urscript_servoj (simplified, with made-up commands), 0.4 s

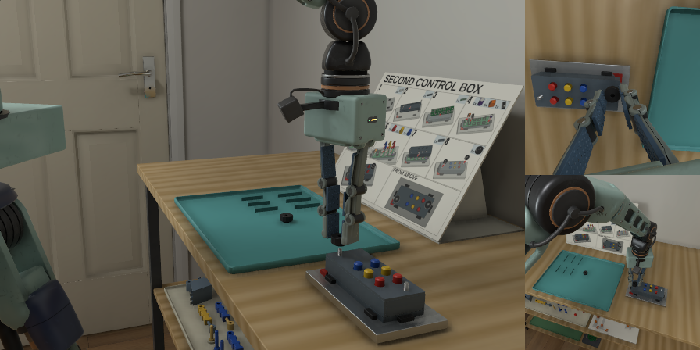R joints 1 50 12 83 -13 48 -41, 606 66 90, 1 0 -100, -83 56 -1, 23. Torso joints 398. Base. Camera 708 -655 338, -28 93 -24, 96 29 0
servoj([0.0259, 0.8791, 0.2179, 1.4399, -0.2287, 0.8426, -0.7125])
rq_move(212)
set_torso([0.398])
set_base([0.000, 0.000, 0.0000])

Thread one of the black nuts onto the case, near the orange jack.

servoj([0.0242, 0.8873, 0.2157, 1.4404, -0.2301, 0.8339, -0.7102])
rq_move(254)
set_base([0.000, 0.000, 0.0001])
